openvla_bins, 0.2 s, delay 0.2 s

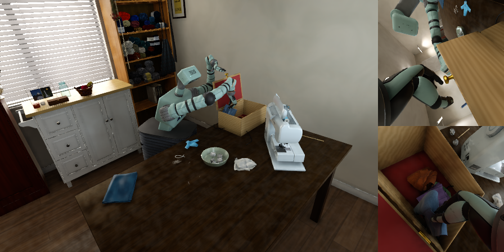R 327 -153 1673, -31 58 75, 63 72 -29, 0, tips 16 30 107, 18 43 106, 3 40 107. L 290 -459 1732, 85 47 -25, 43 -35 83, 22, tips 13 -15 104, 13 -63 105, 5 -37 62. Base. Camera 845, -8 -88 -47

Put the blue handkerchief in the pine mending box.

128 128 128 128 128 128 0 128 128 128 128 128 128 128 128 128 128 128 128 128 128 128 70 128 128 128 128 128 128 128 128 128 128 128 128
